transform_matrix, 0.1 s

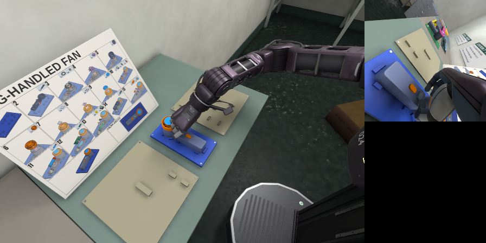R 541 15 45, 33 -9 -94, 28 96 0, 10, tips 14 23 91, 15 55 91, 6 36 62, -8 34 56, -18 33 50. Base. Camera 380 333 561, 27 -55 -79, -91 -42 -2
matrix: -0.901 0.282 0.329 0.541 0.266 0.959 -0.094 0.015 -0.342 0.003 -0.940 0.045; gripper: 0.010; thumb: 0.014 0.023 0.091; index: 0.015 0.055 0.091; middle: 0.006 0.036 0.062; ring: -0.008 0.034 0.056; little: -0.018 0.033 0.050
base: 0.000 0.000 0.000

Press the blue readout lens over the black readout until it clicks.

matrix: -0.901 0.282 0.329 0.541 0.266 0.959 -0.094 0.015 -0.343 0.003 -0.939 0.041; middle: 0.005 0.036 0.063; ring: -0.008 0.034 0.055; little: -0.018 0.032 0.050
